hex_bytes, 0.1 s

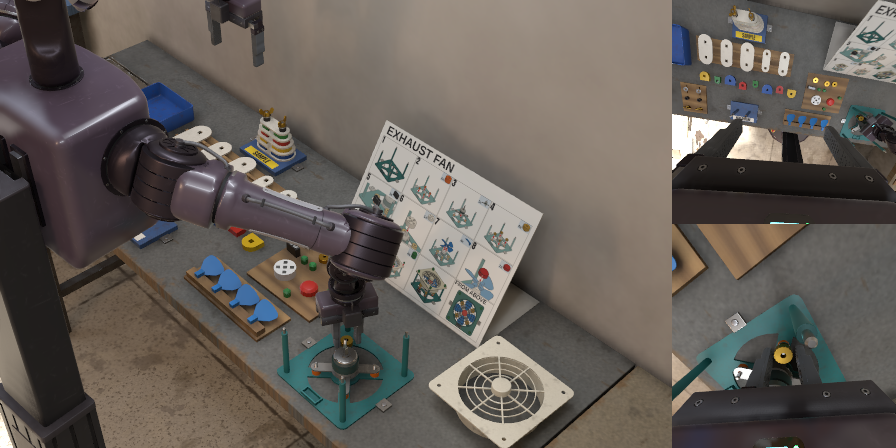R 9 1411 1299, 0 100 0, 96 0 27, 31. L -202 985 1672, 0 100 0, 73 0 -68, 110. Base. Camera 1452, -1 65 76, 100 1 0

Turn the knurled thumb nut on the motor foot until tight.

7FA7F67FF8038015B9CFB800800800800800800000800800800
